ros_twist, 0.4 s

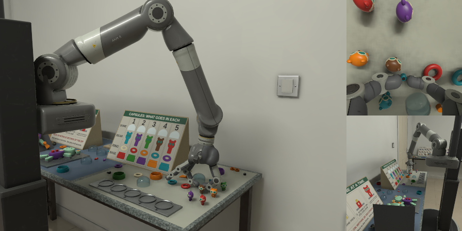R 452 -320 11, -3 10 -99, -26 96 11, 8, tips 0 -17 158, 30 125 157, 0 15 160, -30 124 157. Base. Camera -376 -929 441, 73 67 -15, 67 -74 1

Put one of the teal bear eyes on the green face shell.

twist: {linear: {x: 0.000, y: 0.000, z: 0.000}, angular: {x: 0.00, y: 0.00, z: 0.00}}
gripper: {position: 0.001}
thumb: {thumb_x: 0.000, thumb_y: -0.001, thumb_z: -0.001}
index: {index_x: 0.000, index_y: -0.005, index_z: 0.005}
middle: {middle_x: 0.000, middle_y: -0.004, middle_z: -0.004}
ring: {ring_x: 0.000, ring_y: -0.002, ring_z: 0.004}
cmd_vel: {linear: {x: 0.000, y: 0.000}, angular: {z: 0.000}}
